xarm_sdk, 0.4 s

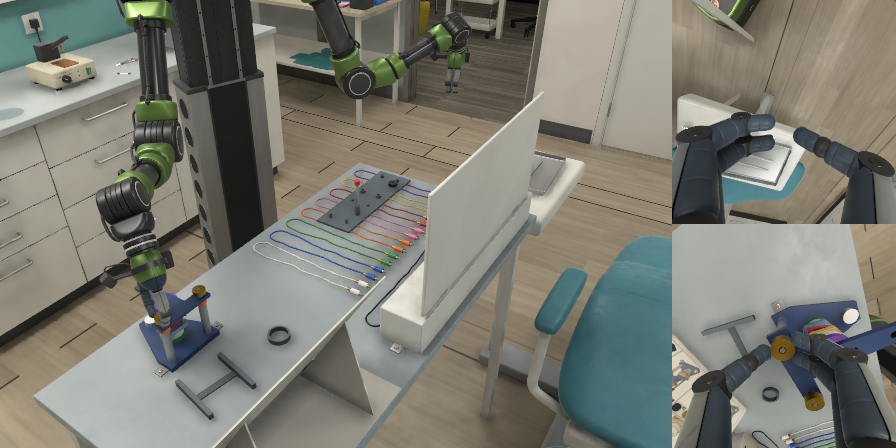R 611 -470 138, -1 0 -100, -100 1 1, 22, tips 0 -23 145, 12 17 146, -12 16 146. L 162 709 181, 0 0 -100, -60 80 -1, 17, tips 0 18 130, 12 -17 131, -12 -16 130. Base. Camera 1532 -633 909, -71 44 -55, 55 84 -3
right.set_servo_cartesian([611.5, -469.5, 138.1, 179.4, 0.0, -90.5])
right.set_gripper_position(150)
right.move_thumb(0.0, -22.9, 144.9)
right.move_index(11.5, 16.8, 146.3)
right.move_middle(-11.5, 16.0, 146.5)
left.set_servo_cartesian([162.3, 709.0, 181.0, -179.7, 0.0, -143.2])
left.set_gripper_position(116)
left.move_thumb(0.0, 17.8, 129.7)
left.move_index(11.5, -17.1, 131.3)
left.move_middle(-11.5, -15.9, 130.2)
base.move(0.0, 0.0, 0.0)

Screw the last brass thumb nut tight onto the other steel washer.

right.set_servo_cartesian([612.9, -470.3, 138.2, 180.2, 0.2, -33.9])
right.set_gripper_position(156)
right.move_thumb(0.0, -21.2, 145.0)
right.move_index(11.5, 16.5, 146.5)
right.move_middle(-11.5, 15.8, 146.6)
left.set_servo_cartesian([162.6, 708.5, 181.3, -179.7, 0.0, -143.3])
left.set_gripper_position(115)
left.move_thumb(0.0, 17.3, 129.7)
left.move_index(11.5, -17.6, 131.2)
left.move_middle(-11.5, -16.0, 130.2)
base.move(0.0, 0.1, 0.0)
